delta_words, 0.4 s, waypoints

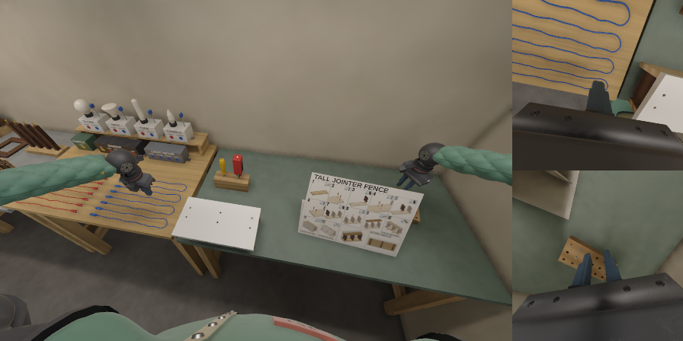R 688 716 556, 0 100 1, -33 -1 94, 22. L -469 682 496, 2 100 9, 98 0 -18, 0. Base. Camera 866, 0 74 68, 100 0 0

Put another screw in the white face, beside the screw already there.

R right 41 down 75 near 46 tipaway 0 L right 0 tipaway 0 B500500500
